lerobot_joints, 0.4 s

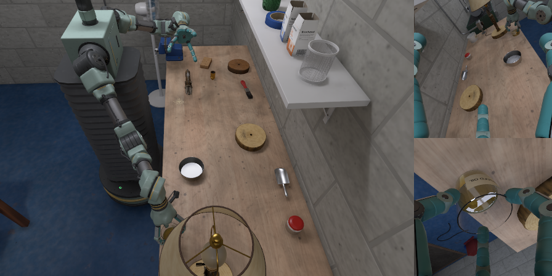R joints 33 40 56 62 136 111 138, 348 -791 63, 16 -30 -94, 44 -83 35, 66, tips 0 -41 146, 35 20 146, -36 21 146. L joints 58 35 -45 120 -96 51 -122, 445 -40 395, 9 -99 -13, -100 -8 -3, 142, tips 0 82 147, 71 -41 147, -71 -41 147. Torso joints 461. Camera 432 -1127 1005, 8 64 -76, 100 -9 3
{"right_j1.pos": 33.4, "right_j2.pos": 39.7, "right_j3.pos": 56.5, "right_j4.pos": 62.2, "right_j5.pos": 136.2, "right_j6.pos": 111.0, "right_j7.pos": 138.2, "right_grip.pos": 46, "right_thumb_x.pos": 0.0, "right_thumb_y.pos": -40.7, "right_thumb_z.pos": 146.4, "right_index_x.pos": 35.3, "right_index_y.pos": 19.9, "right_index_z.pos": 146.3, "right_middle_x.pos": -35.8, "right_middle_y.pos": 20.8, "right_middle_z.pos": 146.4, "left_j1.pos": 58.2, "left_j2.pos": 34.8, "left_j3.pos": -44.7, "left_j4.pos": 120.3, "left_j5.pos": -95.7, "left_j6.pos": 50.6, "left_j7.pos": -122.0, "left_grip.pos": 100, "left_thumb_x.pos": 0.0, "left_thumb_y.pos": 82.0, "left_thumb_z.pos": 146.6, "left_index_x.pos": 71.1, "left_index_y.pos": -41.0, "left_index_z.pos": 146.5, "left_middle_x.pos": -71.1, "left_middle_y.pos": -41.0, "left_middle_z.pos": 146.5, "t1.pos": 460.9}

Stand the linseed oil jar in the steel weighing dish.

{"right_j1.pos": 32.7, "right_j2.pos": 42.3, "right_j3.pos": 50.7, "right_j4.pos": 69.5, "right_j5.pos": 133.4, "right_j6.pos": 125.2, "right_j7.pos": 132.9, "right_grip.pos": 36, "right_thumb_x.pos": 0.0, "right_thumb_y.pos": -22.7, "right_thumb_z.pos": 141.9, "right_index_x.pos": 13.4, "right_index_y.pos": 7.4, "right_index_z.pos": 138.8, "right_middle_x.pos": -12.9, "right_middle_y.pos": 7.7, "right_middle_z.pos": 138.9, "left_j1.pos": 58.1, "left_j2.pos": 34.9, "left_j3.pos": -44.7, "left_j4.pos": 120.3, "left_j5.pos": -95.7, "left_j6.pos": 50.6, "left_j7.pos": -122.0, "left_grip.pos": 100, "left_thumb_x.pos": 0.0, "left_thumb_y.pos": 82.0, "left_thumb_z.pos": 146.6, "left_index_x.pos": 71.1, "left_index_y.pos": -41.0, "left_index_z.pos": 146.5, "left_middle_x.pos": -71.1, "left_middle_y.pos": -41.1, "left_middle_z.pos": 146.5, "t1.pos": 461.1}
